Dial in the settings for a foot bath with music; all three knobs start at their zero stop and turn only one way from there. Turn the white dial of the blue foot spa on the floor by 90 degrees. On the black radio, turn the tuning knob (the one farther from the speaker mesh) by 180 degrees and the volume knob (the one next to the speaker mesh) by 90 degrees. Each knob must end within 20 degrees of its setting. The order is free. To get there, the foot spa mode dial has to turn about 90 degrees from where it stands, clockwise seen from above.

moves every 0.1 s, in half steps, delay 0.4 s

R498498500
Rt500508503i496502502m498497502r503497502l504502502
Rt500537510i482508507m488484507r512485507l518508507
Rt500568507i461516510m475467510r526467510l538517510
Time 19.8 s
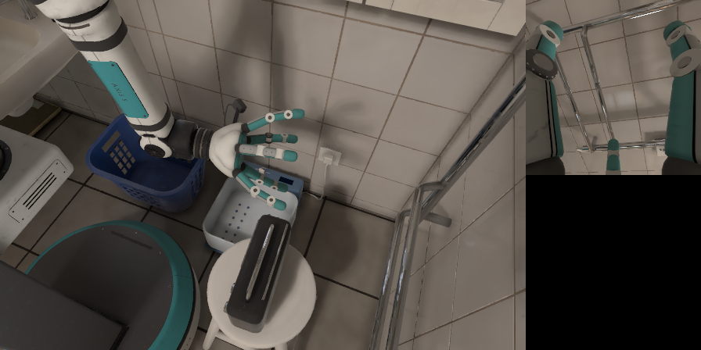C557 R511634343598507482486461409158t500410647i585472647m553573647r447573647l415472647e427531347

Rt500589489i451519507m468457507r533459507l548521507
Rt500576476i455517502m471461502r530462502l544519502
Rt500543479i473510499m483476499r518477499l527511499
Ri492504499m494493499r505493499l508504499
Rt500505496i498501499m499498499r501498499l503501499
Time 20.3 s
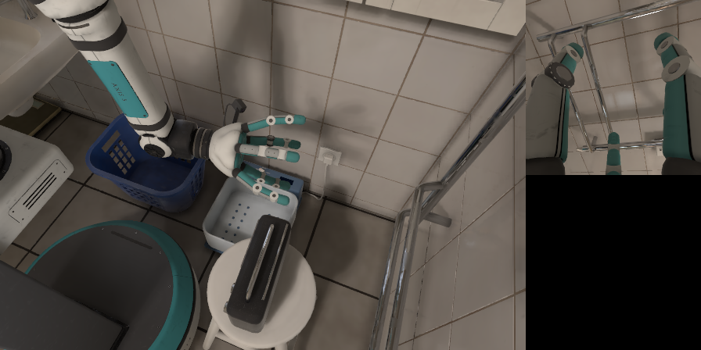C557 R511634343598507482486461409094t500462657i561483655m537552655r464552655l439483655e427531347

Rt500496503i491502491m498497491r505492491l510501491
Rt500491506i493499475m497495475r502494475l508497475
Rt500481511i500496458m501500458r497500458l500494458
Rt500483510i505495465m504505464r495505464l495494465
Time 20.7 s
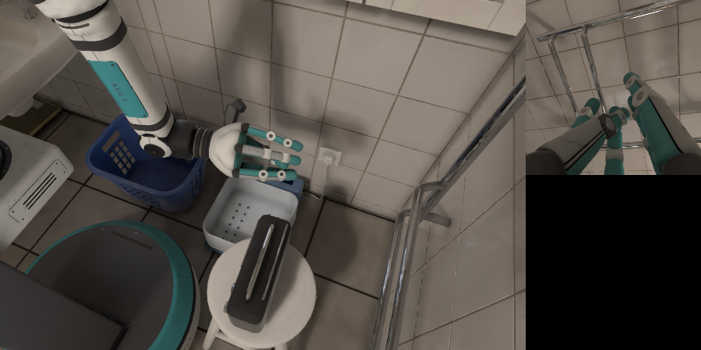C557 R511634343598507482486461409035t500521634i528495656m516523656r486524656l471497656e427531347

Rt500486509i508496481r497506476l492496478
Rt500494504i505498495m502504494r498503494l496498492
Rt500497501i504499497m501502497r499502497l496499497
Ri500500498m499499499r501500499
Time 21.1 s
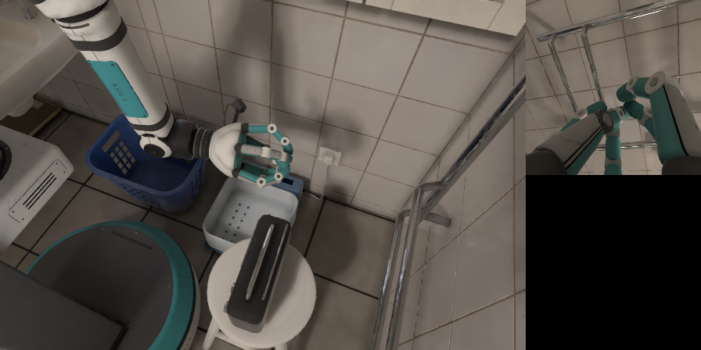C557 R511634343598507482486461409019t500511640i518495622m513516623r487516624l482495622e427531347

Rt500485505i493502502m495494502r505494502
Rt500484505i494502503
Rt500484504i496501504m496494502r505494502
Rt500483503i500500505m496493502r505493502
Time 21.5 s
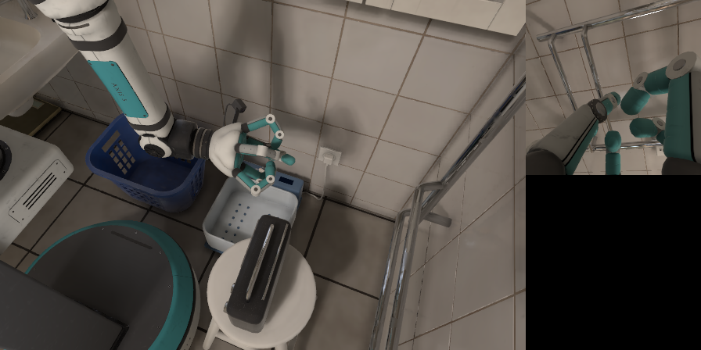C557 R511634343598507482486461409019t500500646i525492610m515521609r484521609l475492608e427531347

Rt500483502i501500506m496493501r505493501
Rt500483501i501500506m495493501r505493501
Rt500486500i501499506m496496502r505493501
Rt500494499i502499506m497498504r505493500
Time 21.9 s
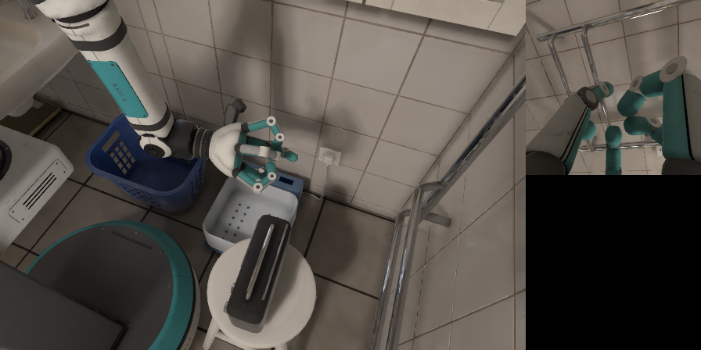C557 R511634343598507482486461409020t500483651i520494614m511515612r490515612l474492608e427531347

Rt500500498i503499506m498500505r506494500
Rt500504497i503499506m499501505r506494500
Rt500505497i503499506m499501505r506494498
Rt500506496i503499505m500501505r506493496
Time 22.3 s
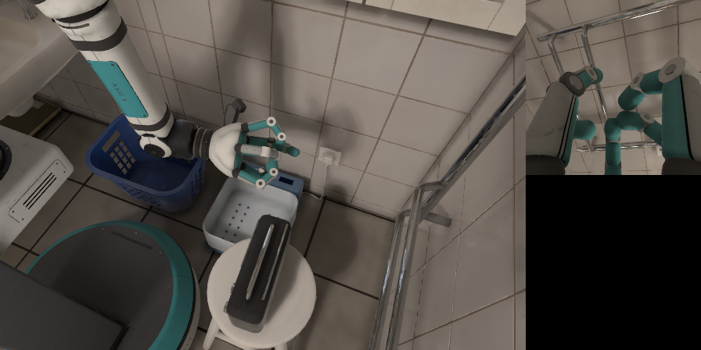C557 R511634343598507482486461409022t500462653i521493622m508508617r494507615l474492608e427531347

Rt500507496i504499505m500501505r506493493
Rt500506496i504499505m501501505r505493492
Rt500503498i504499505m501502505r505493491
R498498498i504499505m501502505r505494491
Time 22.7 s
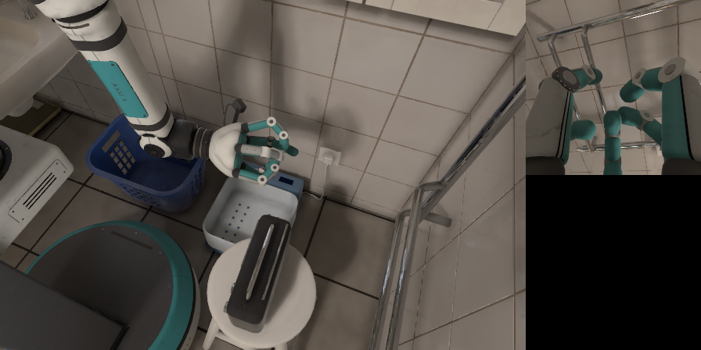C557 R511634343598507482486461409015t500467649i525492630m508510624r500499614l474492608e427531347

Ri504499505m502503505r505494491
Ri504499504m502503505r504494491
Ri505498504m502503505r503495492
Ri505498504m502503505
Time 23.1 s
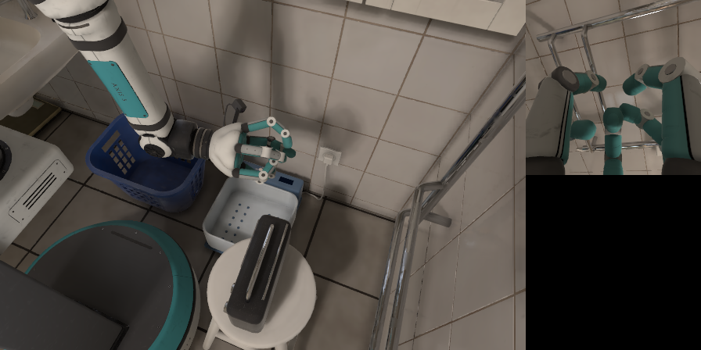C557 R511634343598507482486461409019t500474645i530490636m509512631r507490605l474492608e427531347

Ri505498504m502503505l507502503
Ri505498504m502503505
Ri505499503m503504505l507502502
Ri503499502m503504504l508502502
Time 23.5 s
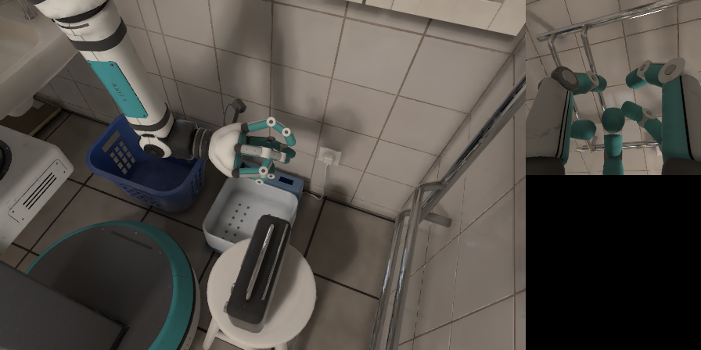C557 R511634343598507482486461409027t500474645i536489642m511515637r511484595l474492608e427531347

Rm503504504l508502502
Rl508503501
Rl508503501
Rt500499501l508503501
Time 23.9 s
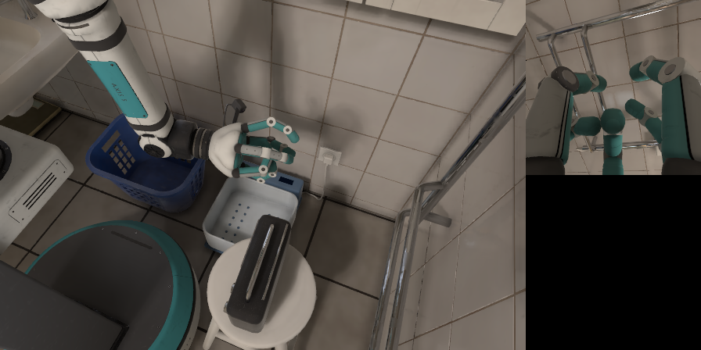C557 R511634343598507482486461409032t500474645i542486646m514520644r512483593l481494612e427531347

Rt500498501l508503500
Rl508503500
Rl508503500
Rl508503500
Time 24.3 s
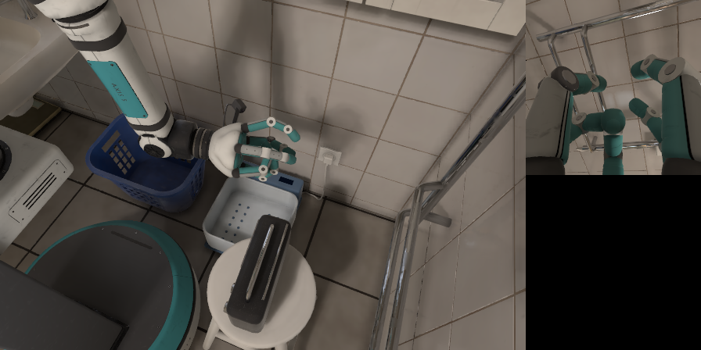C557 R511634343598507482486461409035t500473645i543486647m517523647r512483593l490496615e427531347

Rl508502499
R496502500498500502500l508502499
R484514501486498509500l508502499
R472530503471496517500l508503498
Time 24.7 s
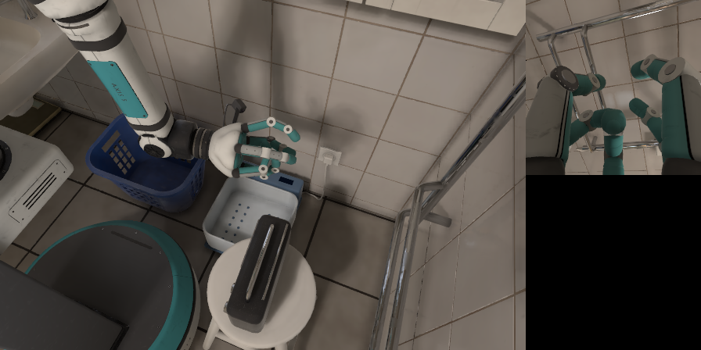C557 R511634343598507482486461409036t500472646i543486647m517523647r513483592l497499619e427531347

R464540504461496522500l508503498
R458548502457494526500l508503495
R456548500455492528500l509503493
R458546498453492528500
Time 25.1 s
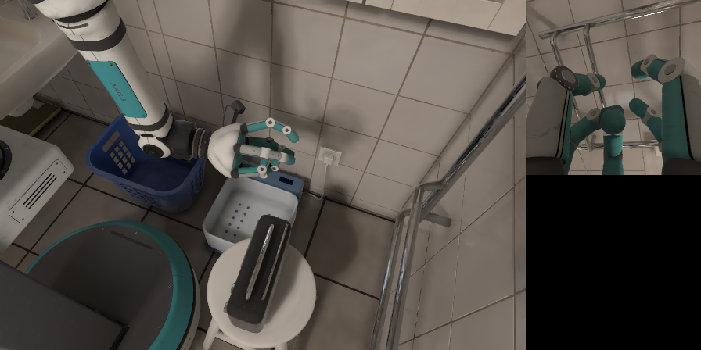C557 R508637343598510482489454412036t500472646i543486647m517523647r512483592l505502620e427531348

R460548494453490528500l505501495
R462546492453490528500
R462544490453490528500
R462544490455488528500
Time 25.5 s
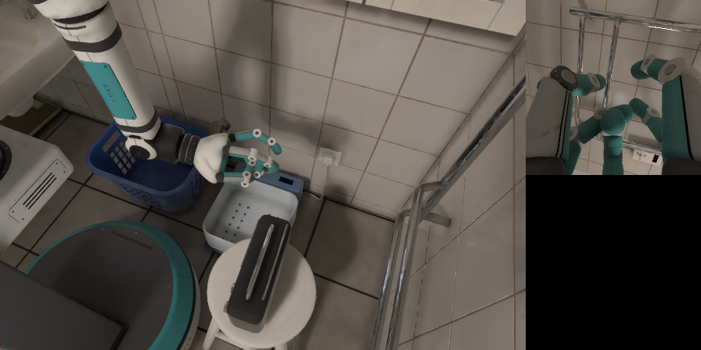C557 R500647344595523482505427432036t500472646i543486647m517523647r513482591l513505617e427532351

R465542488455488528500
R469542484455488528500
R469540484455486528500
R469540482455486528500
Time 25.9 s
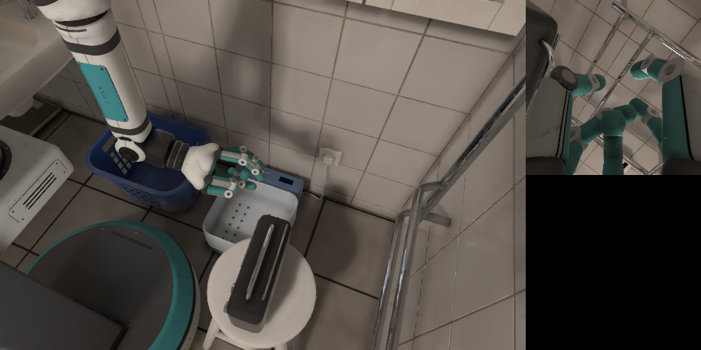C557 R491658342591536478526411463037t500472646i543486647m517523647r513482591l514505617e429535354

R471538483455486528500
R473538481456484530500
R475538481456484530500
R475538479456484530500
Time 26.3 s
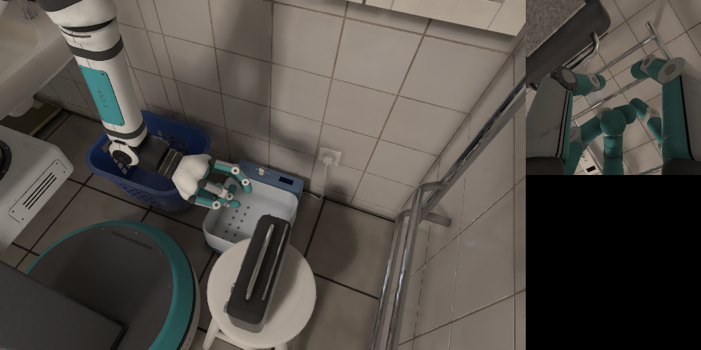C557 R484668339585546473547412498037t500472646i543486647m517523647r513482591l514505617e431538356

R477536481456484530500
R477536479458484530500
R479536479458482532500
R481534477458482532500
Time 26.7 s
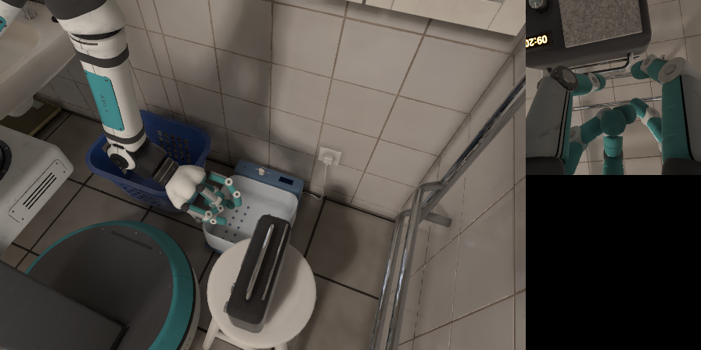C557 R478677335577553466563429532037t500472646i543486647m517523647r513482591l514505617e434542358

R481534477458482532500
R481534477460482534500
R483532479462482536500
R485530479462482534500
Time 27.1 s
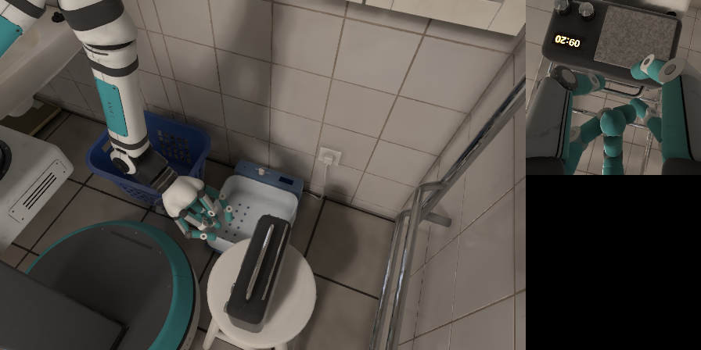C557 R473685330569558458570460559037t500472646i543486647m517523647r513482591l514505617e438548360

R487528481466484530500
R487524483473486527500
R491516486479490521500
R493512490483492517500
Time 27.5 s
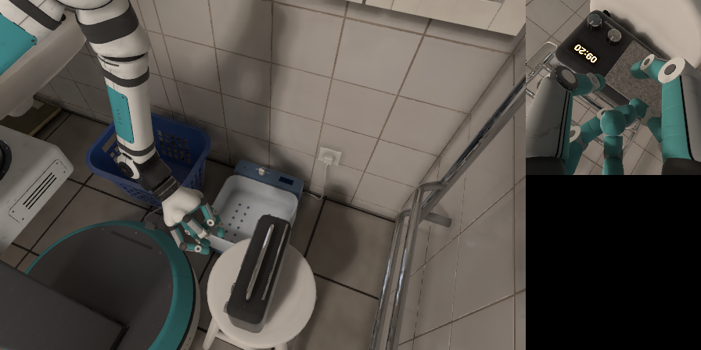C557 R469693325560561449566498575037t500472646i543486647m517523647r513482591l514505617e441554362

hold
R498500498
hold
hold
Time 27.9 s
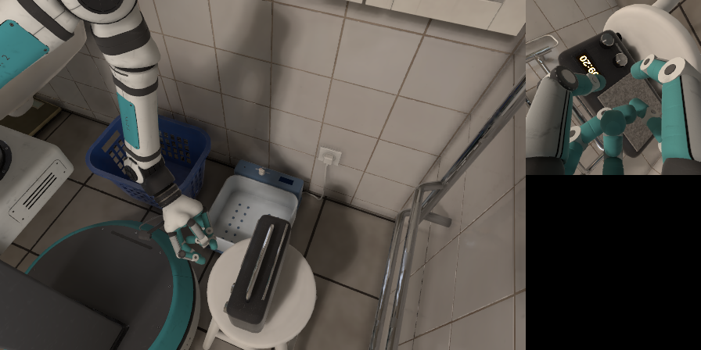C557 R467698321554561442556525579037t500472646i543486647m517523647r513482591l514505617e443559363

R505518478490498501500
R510538456478494503500
R513552439470492502500
R513558433466490500500
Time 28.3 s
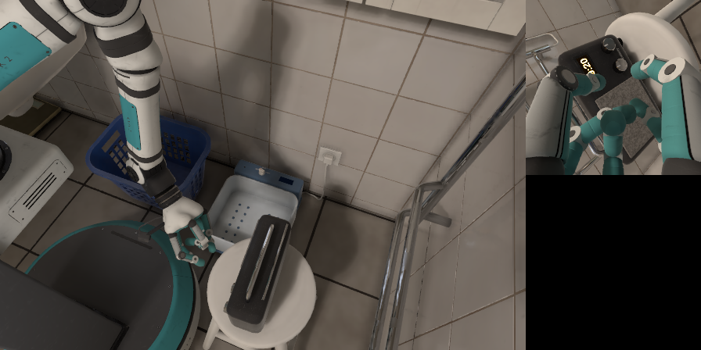C557 R466698321553561441554528579037t500472646i543486647m517523647r513482591l514505617e443559362

R509556436468490500500
R507550444472492501500
R506538456476494501500
R504528468482496501500
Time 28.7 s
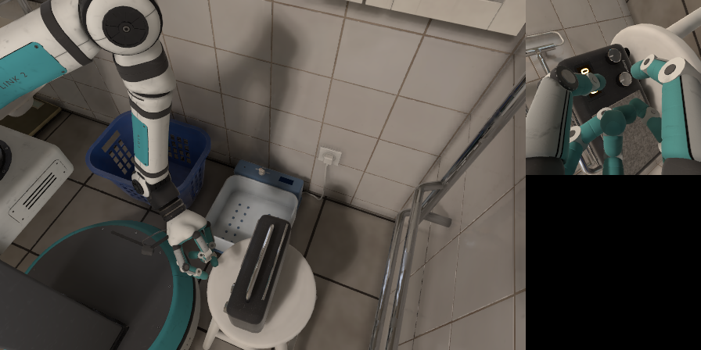C557 R469707311555551434550543575037t500472646i543486647m517523647r513482590l514505617e453578357

R501514482
R500504494
hold
hold
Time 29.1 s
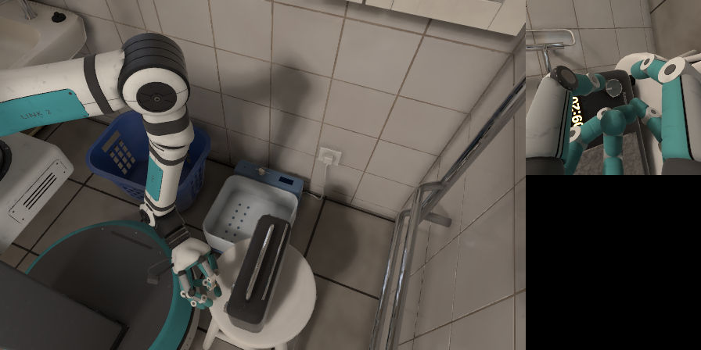C557 R471716299558538428546558568037t500472646i543486647m517523647r513482590l514505617e457595349

R508498496
R518498495
R520498493
R518498493
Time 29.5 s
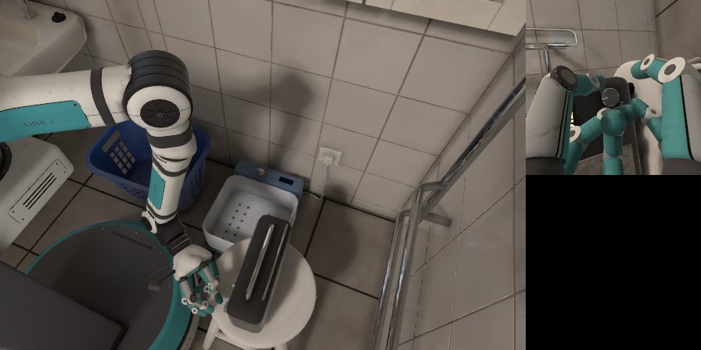C557 R471718298559536428546559567037t500472646i543486647m517523647r513482590l514505617e457596348

R516498495
R512498497
hold
hold
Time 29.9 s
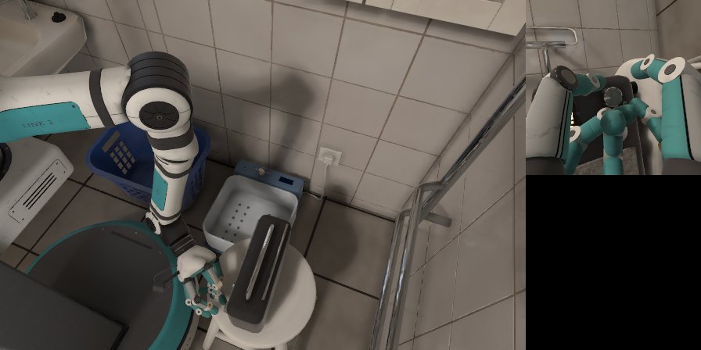C557 R475718297559536428545559567037t500472646i543486647m517523647r513482590l514505617e458595346

hold
Rt500512500m495493501
Rm490486492
Rm489485491
